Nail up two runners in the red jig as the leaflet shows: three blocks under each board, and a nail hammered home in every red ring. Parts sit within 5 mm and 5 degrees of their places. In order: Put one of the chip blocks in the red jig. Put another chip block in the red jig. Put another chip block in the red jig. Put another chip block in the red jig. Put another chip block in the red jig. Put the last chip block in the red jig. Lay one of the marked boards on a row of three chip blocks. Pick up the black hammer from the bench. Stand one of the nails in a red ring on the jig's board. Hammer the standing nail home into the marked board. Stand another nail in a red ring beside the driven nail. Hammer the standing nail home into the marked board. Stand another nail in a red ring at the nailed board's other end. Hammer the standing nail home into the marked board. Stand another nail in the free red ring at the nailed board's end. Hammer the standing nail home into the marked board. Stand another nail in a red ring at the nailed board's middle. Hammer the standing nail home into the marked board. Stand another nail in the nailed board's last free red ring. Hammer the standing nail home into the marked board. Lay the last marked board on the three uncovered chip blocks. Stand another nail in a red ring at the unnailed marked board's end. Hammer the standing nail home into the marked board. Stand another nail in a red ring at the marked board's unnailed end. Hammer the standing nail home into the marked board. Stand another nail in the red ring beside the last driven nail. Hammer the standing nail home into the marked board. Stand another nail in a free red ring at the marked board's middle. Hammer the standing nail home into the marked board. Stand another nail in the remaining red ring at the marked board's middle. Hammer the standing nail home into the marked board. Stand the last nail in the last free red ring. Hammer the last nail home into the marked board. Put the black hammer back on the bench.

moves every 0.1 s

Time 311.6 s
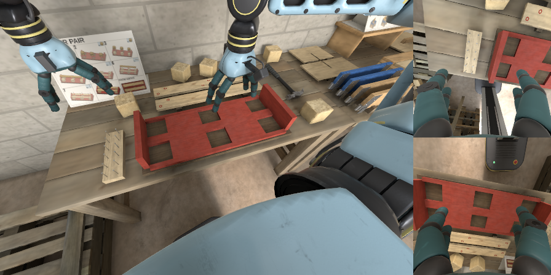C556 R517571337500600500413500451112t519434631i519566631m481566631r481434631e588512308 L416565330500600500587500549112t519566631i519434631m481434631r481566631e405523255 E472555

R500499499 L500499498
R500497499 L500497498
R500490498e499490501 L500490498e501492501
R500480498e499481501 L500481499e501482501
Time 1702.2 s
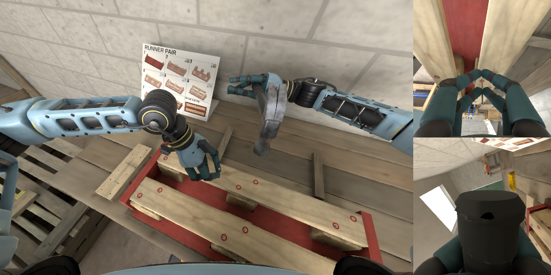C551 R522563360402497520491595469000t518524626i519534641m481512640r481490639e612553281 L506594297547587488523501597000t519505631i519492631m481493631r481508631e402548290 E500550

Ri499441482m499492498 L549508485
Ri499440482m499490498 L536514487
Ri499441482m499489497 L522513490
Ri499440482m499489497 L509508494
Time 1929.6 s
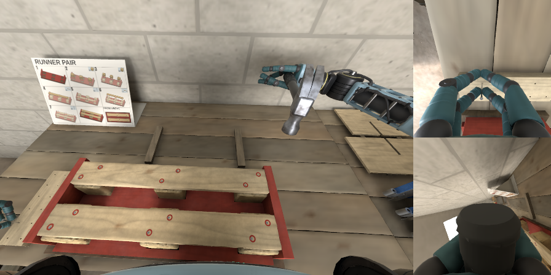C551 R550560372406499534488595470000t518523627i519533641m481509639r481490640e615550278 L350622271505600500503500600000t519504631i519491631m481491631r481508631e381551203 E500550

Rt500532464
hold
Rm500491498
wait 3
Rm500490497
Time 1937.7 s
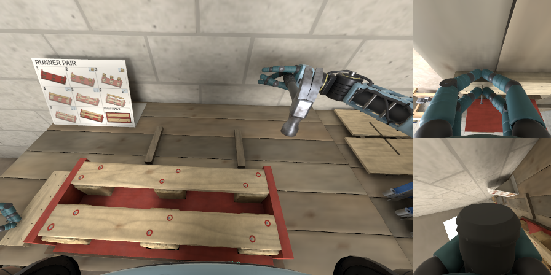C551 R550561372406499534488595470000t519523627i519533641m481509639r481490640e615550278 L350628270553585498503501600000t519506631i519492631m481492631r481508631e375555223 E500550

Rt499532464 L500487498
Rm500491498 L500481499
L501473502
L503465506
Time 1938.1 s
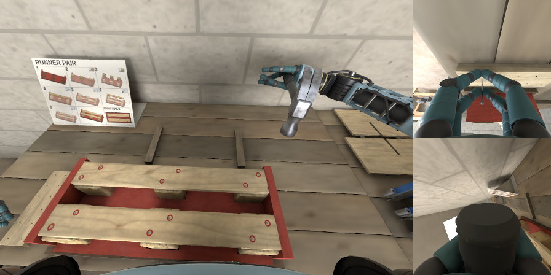C551 R550561372406499534488595470000t518523627i519533641m481509639r481490640e615550278 L350621271552585498503500600000t519506631i519492631m481492631r481508631e375554221 E500550

Rt500532464 L505455513
Rm500492498 L508447519e499499504
L512445523500500499500
L517450526
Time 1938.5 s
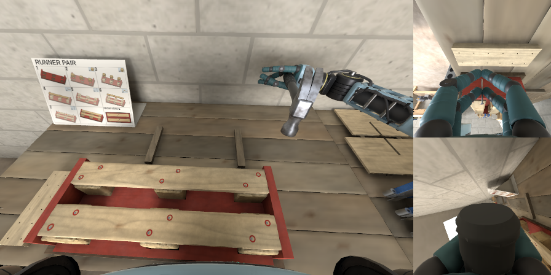C551 R550561372406499534488595470000t518523627i519533641m481509639r481490640e615550278 L353604278552585498503500600000t519506631i519492631m481492631r481508631e375553221 E500550

Rm500492498 L527462528
L538475531
Rm500491498 L548486534
L553493534
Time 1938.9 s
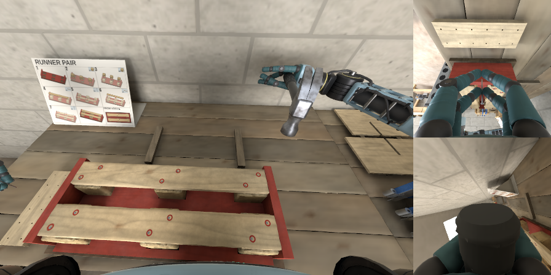C551 R550561372406499534488595470000t518523627i519533641m481509639r481490640e615550278 L365595289552585498503501600000t519506631i519492631m481492631r481508631e374552223 E500550

Rm500492499 L556496532
Rt501532464m500492499 L558497529
Rm499493499 L560498523e500501507
Rm499493499 L562499518e500502506
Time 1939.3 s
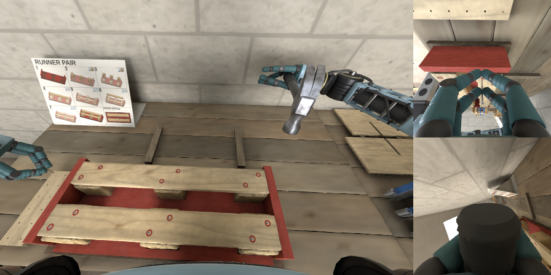C551 R550560372406499534488595470000t519523627i519533641m481514640r481490640e615550278 L385594299552585498503501600000t519506631i519492631m481492631r481508631e374552226 E500550

Rm499493499 L564499511e500503504
L565499507
Rt500532464m499491498 L566499503
L567499501
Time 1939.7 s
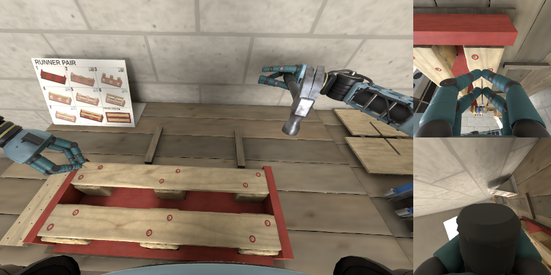C551 R550561372406499534488595470000t519523627i519533641m481514640r481490640e615550278 L408595303552585498503501600000t519506631i519492631m481492631r481508631e374552227 E500550

Rm499490498 L567499500
Rm499487497 L567499499
L567499499
Rm499487497 L567500499
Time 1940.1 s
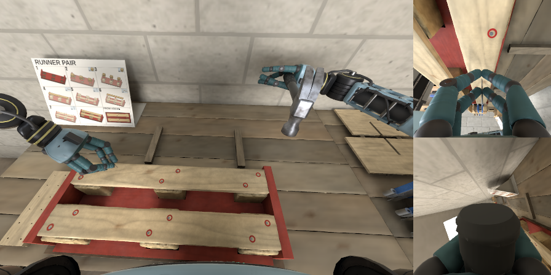C551 R550561372406499535488595470000t519523627i519533641m481511640r481490640e615550278 L428594303552585498503501600000t519506631i519492631m481492631r481508631e373551232 E500550

L567500500
L567500500
L567499500
L567499499e512493549
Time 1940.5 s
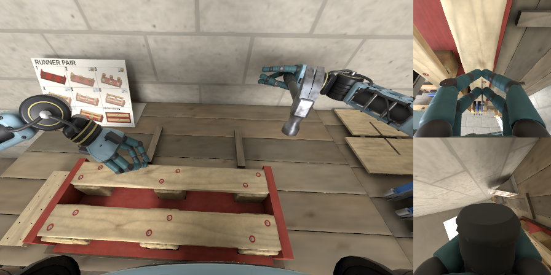C551 R550561372406499535488595470000t519523627i519533641m481510639r481490640e615550278 L454595305552585498503501600000t519506631i519492631m481492631r481508631e374550246 E500550

Rt499532464 L567499499e515492553
L567499498e523489557
L567499498
L566500497500500500500
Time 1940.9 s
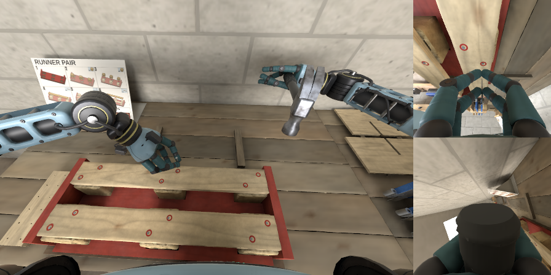C551 R550560372406499535488595470000t518523627i519533641m481510639r481490640e615550277 L477594305552585498503501600000t519506631i519492631m481492631r481508631e381546265 E500550

L566499496500500501500
Rt500532464 L566499495
L567499495500500501500e553486550
L567499495500500501500
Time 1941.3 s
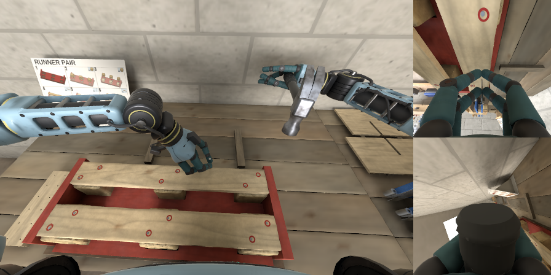C551 R550560372406499535488595470000t518523627i519533641m481510639r481490640e615550277 L500594304550587497504502600000t519506631i519492631m481492631r481508631e396543285 E500550

L567500495500499501500
L566500494500499501500
Rm499491498 L563501494500499501500
L558503494500500501500
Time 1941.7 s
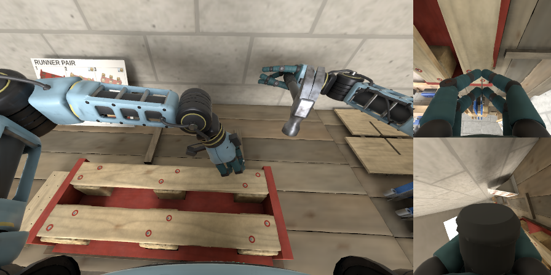C551 R549561371406499535488595470000t518523627i519533641m481510640r481490640e615550277 L523595303547588496503503600000t519506631i519492631m481492631r481508631e418539298 E500550

L547509495
Rt501532464 L534515497
L518513498
L507507498
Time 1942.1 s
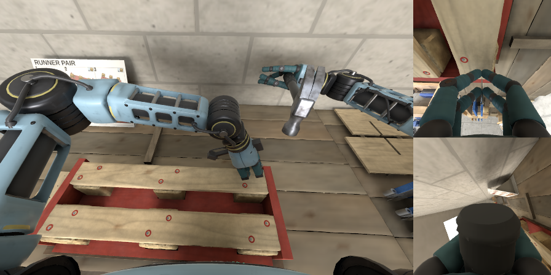C551 R549561371406499535488595470000t519523627i519533641m481511640r481490640e614550277 L534599303547588496504503600000t519506631i519492631m481492631r481508631e432540302 E500550

hold
hold
Rt500532464 L499500499500500500500
Rm499489498
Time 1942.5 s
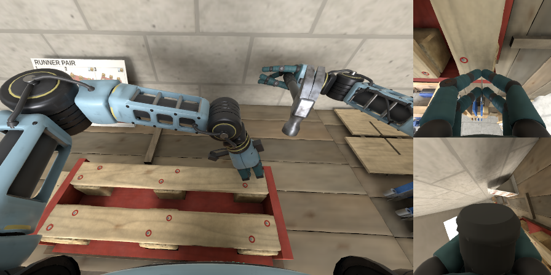C551 R549561371406499534488595470000t519523627i519533641m481511640r481490640e615550277 L535599303547588496503503600000t519506631i519492631m481492631r481508631e433540302 E500550

L499499499
hold
Rm499491498 L499499498
Rm499490498
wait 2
Rm499489497
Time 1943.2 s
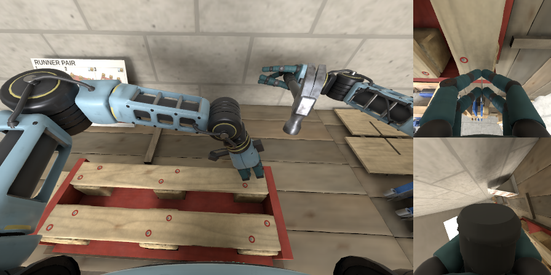C551 R549561371406499534488595470000t519523627i519533641m481513640r481490640e615550277 L535599303547588496503503600000t519506631i519492631m481492631r481508631e433540302 E500550

hold
L500502500503500500500
Rt499532464m499488497 L500505501505500499500
Rm499488497 L500508500505500499500
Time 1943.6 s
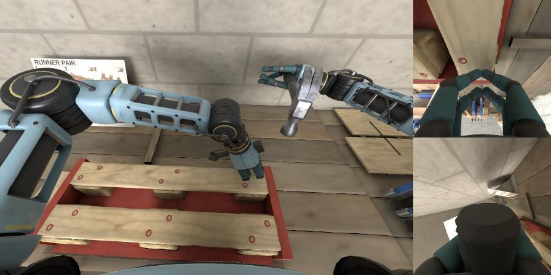C551 R549561371406499534488595470000t519523627i519533641m481509639r481490640e615550277 L535600303547588498503500600000t519506631i519492631m481492631r481508631e433540302 E500550

Rm499488497 L500508499
Rm499489497
Rm499491498 L499502499
Rt500532464
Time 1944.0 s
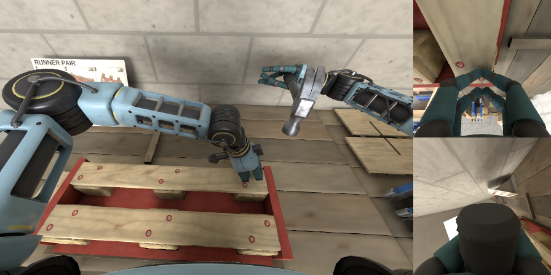C551 R549561371406499534488595470000t518523627i519533641m481508639r481490640e615550277 L535602303548588500503498600000t519506631i519492631m481492631r481508631e433541302 E500550

Rm499492498
hold
Rm499491498
hold
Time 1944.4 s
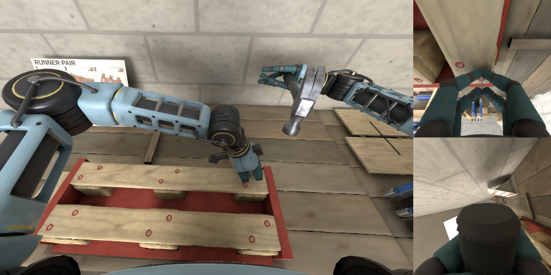C551 R549561372406499534488595470000t518523627i519533641m481509639r481490640e615550277 L535602303548588500503498600000t519506631i519492631m481492631r481508631e433541302 E500550

Rm499492498
Rm499492498 L498500499
Rm499492498
Rt501532464m499490498
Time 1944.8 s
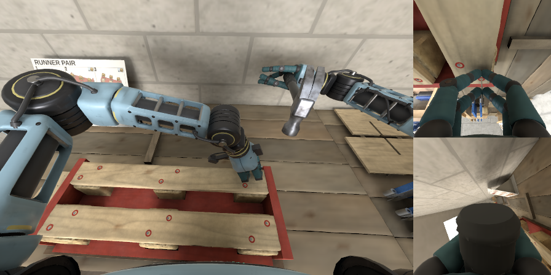C551 R549561372406499534488595470000t518523627i519533641m481511640r481490640e615550277 L535602303548588500503498600000t519506631i519492631m481492631r481508631e433541302 E500550

hold
hold
Rm499489497
Rm499488497
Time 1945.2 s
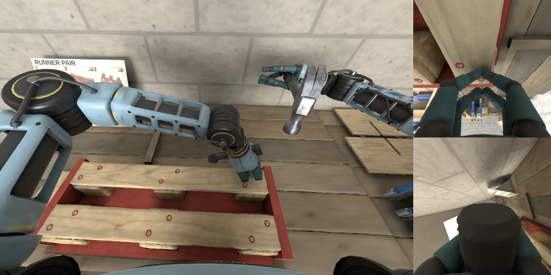C551 R549561372406499534488595470000t519523627i519533641m481512640r481490640e615550277 L535602303548588500503498600000t519506631i519492631m481492631r481508631e433541302 E500550

Rt500532464m499489497
hold
Rm499492498
R499501498m499492498
R499509498495500499500m499492498
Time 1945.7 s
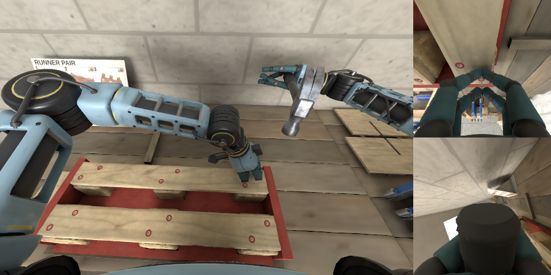C551 R549561371406499534488595470000t519523627i519533641m481509639r481490640e615550277 L535603303548588500503498600000t519506631i519492631m481492631r481508631e433541302 E500550

R498540499503500495500m499492498
R495601502524501487500m499492498
R494615501530501486500m499493498e478553519
R497539499508501496500e494517505
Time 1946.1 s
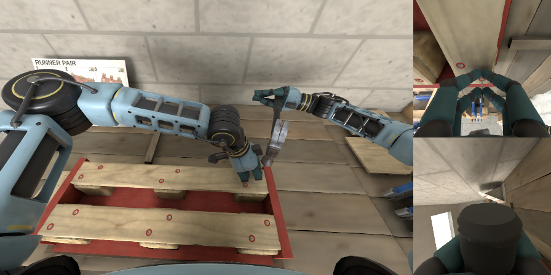C551 R549587373406500535498600493000t519524627i519533641m481508639r481490640e611562281 L535603304548588500503498600000t519506631i519492631m481492631r481508631e433541302 E500550

R501448497481500506500m499495499e510475492 L499499499
R503411495471500509500t499532464m499499500e516459489 Le501499500
R501428494475499508500m499495499e509469492
R500462496484499505500m499493499e502482499
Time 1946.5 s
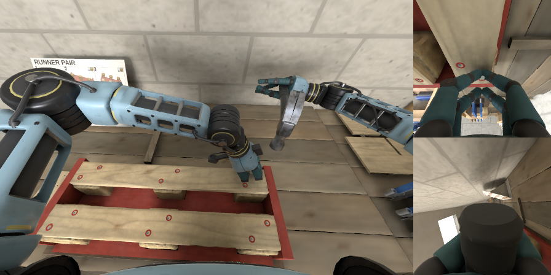C551 R549568372406501535491596473000t518523627i519533641m481510639r481490640e614553278 L535602303548588500503498600000t519505630i519494630m481493631r481507631e433540302 E500550

R499485499m499494499e499493502
R500495500495500501500m499493499e499497501
R499498499t500532464m499491498e499499501
Rm499489498e499499501
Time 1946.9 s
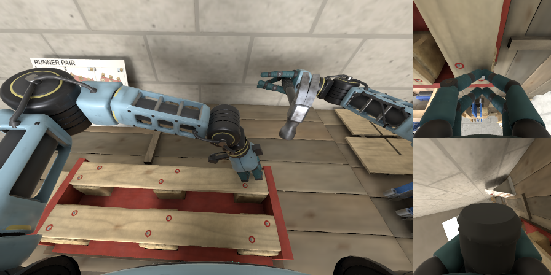C551 R550565371406500534489595469000t518523627i519533641m481514640r481490640e614552277 L535602303548588500503498600000t519505630i519494630m481493631r481507631e433540301 E500550

hold
hold
Rm499488497 L498499499
Rm499487497
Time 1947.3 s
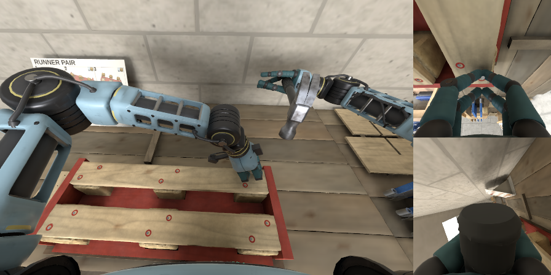C551 R550565372406500534489595470000t518523627i519533641m481513640r481490640e614552278 L535602303548588500503498600000t519505630i519494630m481493631r481507631e433540302 E500550

Rm499488497 L496500498
Rm499490497 L495500498
Rm499491498 L494500497
Rm499491498
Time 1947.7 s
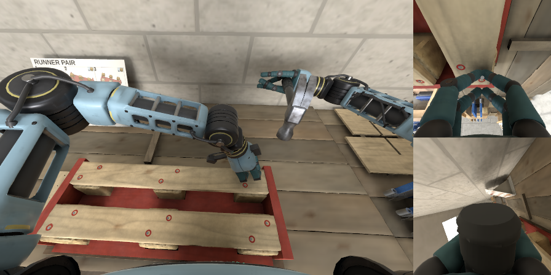C551 R550565372406500534489595470000t518523627i519533641m481509639r481490640e614552278 L534602303548588500503498600000t519505630i519494630m481493631r481507631e432540302 E500550

Rt501532464m499491498 L497499498
Rm499492498
Rm499492498 Lt500502501i500498501m500499500r500501500
Rm499492498 Lt500505500i500496501m500497500r500503500
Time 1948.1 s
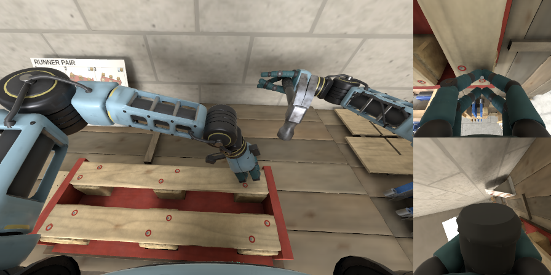C551 R550565372406500534489595470000t519523627i519533641m481509639r481490640e614552278 L533602303548588500503498600000t519505630i519494630m481493631r481507631e431540301 E500550

Rm499492498 Lt500507500i500495501m500496500r500504500
Rm499492498 Lt500505500
Rt500532464m499492498
Rm499492498 Li500498500
Rm499493499
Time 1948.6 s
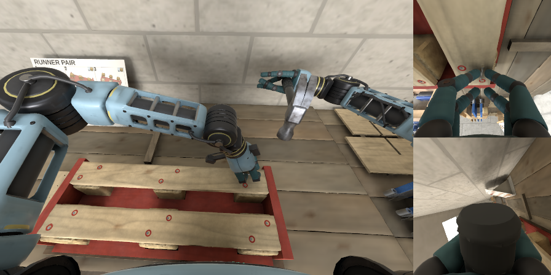C551 R550565372406500534489595470000t519523627i519533641m481509639r481490640e614552278 L533602303548588500503498600006t519511631i519489631m481489631r481511631e431540301 E500550

hold
hold
Rm499492498 L499495498
R499498498t499532464m499492498 L499490498500500501500
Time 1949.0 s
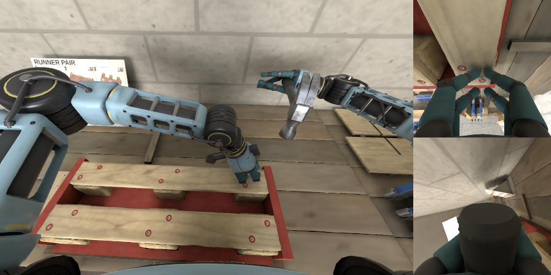C551 R550565372406500534489595470000t519523627i519533641m481514640r481490640e614552278 L533602303548588500503498600007t519511631i519488631m481489631r481511631e431540301 E500550

R502498498m499491498 L499486498500500504500
R508498498m499491498 L500486499501501508500
R517498498m499490498 L501491498501502514500
R525498497m499487497 L502495498501503519500
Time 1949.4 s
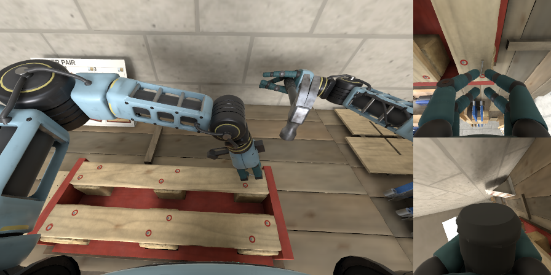C551 R552565371406500534489595470000t518523627i519533641m481513640r481490640e615552277 L533598303540592500504498600007t519511631i519488631m481489631r481511631e435536301 E500550

R530498497m499487497e501498499 L503499498501503522500
R532497496t500532464i499441482m499487497e501498499 L503500498501503523500
R532497497i499441482m499488497e499499502 L502501498501503523500
R531498497i499441482m499489497e499499502 L501500498501503522500
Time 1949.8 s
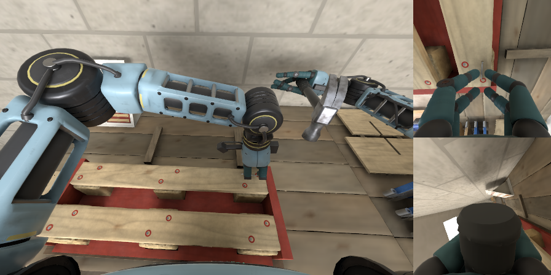C551 R564565371406500534489595470000t518523627i519533641m481510640r481490640e615552276 L534598303514599499509500600007t519511631i519488631m481489631r481511631e450532300 E500550

R521498497i499441482m499489497e499498503 L501499498501503515500
Ri499441482m499491497e498498503 L500500498501501508500
Ri499441482m499491497
Ri499441482m499491497
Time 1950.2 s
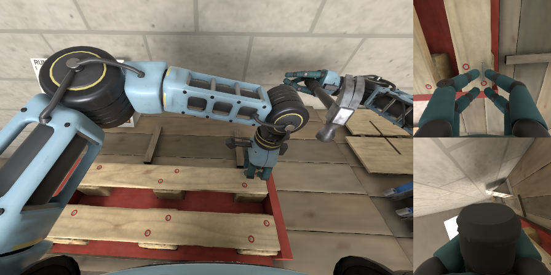C551 R569565371406500534489595470000t518523627i519533641m481507638r481490640e615552276 L534598303500600499511501599007t519511631i519488631m481489631r481511631e457531298 E500550

Ri499441482m499491498
Ri499441482m499492498
Rt501532464i499441482m499492498
Ri499441482m499492498 Lt500503501i500497501m500497501r500503501
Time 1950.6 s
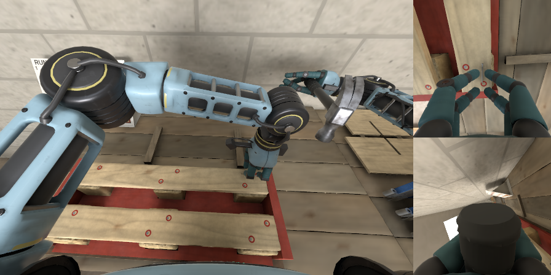C551 R569565371406500534489595470000t519523627i519533641m481507638r481490640e615552276 L534599303500600500511500599007t519511631i519488631m481489631r481511631e458531298 E500550

Ri499441482m499492498 Lt500516504i500484504m500484504r500516504
Ri499441482m499492498 Lt500533505i500465505m500465505r500535505
Ri499441482m499492498 Lt500544500i500455500m500454500r500546500
Ri499441482m499493499 Lt500536496i500460496m500460496r500540496
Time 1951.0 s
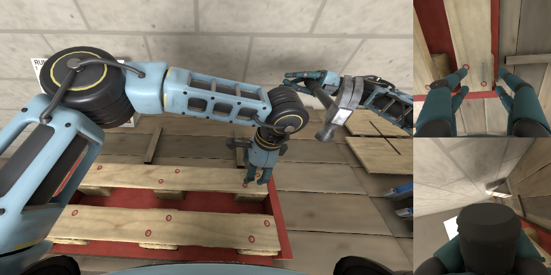C551 R569565371406500534489595470000t519523627i519533641m481508639r481490640e615552276 L534599303500600500511500599068t519543636i519459636m481459636r481541636e458531298 E500550

Rt500532464i499441482m499493499 Lt500523495m500475495
Ri500442481m500494499
Rt500531465m500494499
Ri500443480m500494499
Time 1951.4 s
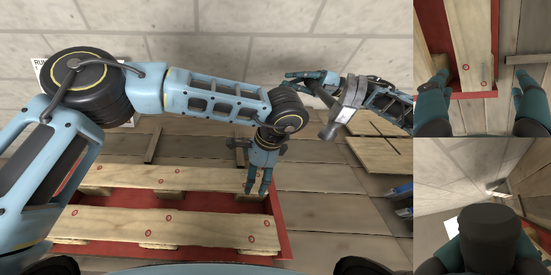C551 R569565371406500534489595470000t519523627i519532641m481514640r481490640e615552276 L534599303500600500511500599112t519566631i519435631m481435631r481565631e458531298 E500550

Ri500443480 Lt500488500i500511500m500512500r500488500
Rt500531464i500442480m500491498 L499501499i500512500m500512500r500488500
L499503499t500489500i500511500m500511500r500489500
Rt499531464m500490498 L499506499t500489499i500510499m500510499r500490499
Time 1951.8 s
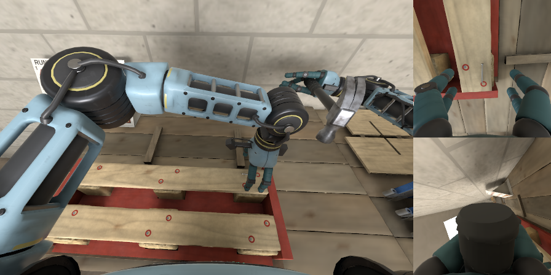C551 R569565371406500534489595470000t519524626i519532641m481513640r481490640e615552276 L534599303500600500511500599092t519554631i519445632m481446631r481554631e458532298 E500550

Ri500458491m500488497 L499508498t500489497i500510499m500511498r500489498
Rt499532464i500476498m499488497 L499510498t500489492i500511495m500511494r500489493
Ri500481499m499488497 L499508498501501500500t500483483i500512488m500514486r500486486
Rt500530465m499489498 L499505499t500485484i500517482m500516483r500484483
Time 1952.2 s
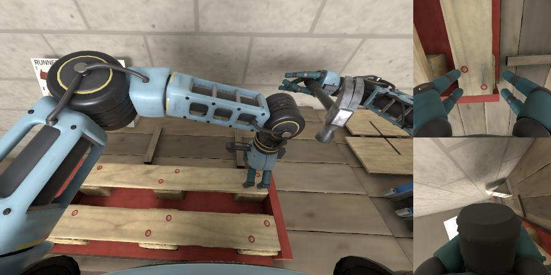C551 R569565371406500534489595470000t518527624i519539640m481509639r481490640e615552276 L534602303500600500511500599062t519537623i519459627m481460626r481540625e458533298 E500550

Ri500472499m499489497 Lt500489488i500514485m500513486r500487486
Rt500527467i500468499m499490498 Lt500492493i500510489m500509490r500491490
Ri500465498m499489498 Lt500492496i500508493m500508494r500492494
Rt500527468i500461498m499490498 Lt500491498i500508496m500508496r500492497
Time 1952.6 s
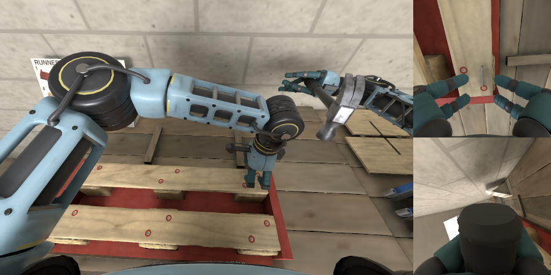C551 R569565371406500534489595470000t518529623i519542640m481512640r481490640e615552276 L534603303500600500511500599033t519523610i519474611m481474611r481526611e459533298 E500550

Ri500459497m499488497 Lt500489499i500509498m500509498r500490498
Rt500527469i500455496m499487497 Lt500495500i500511499m500506499r500494499
Rt500528468i500453494m499488497 Lt500496500i500505500m500505500r500495500
Ri500452492m499491498 Lt500498500i500505500m500505500r500495500
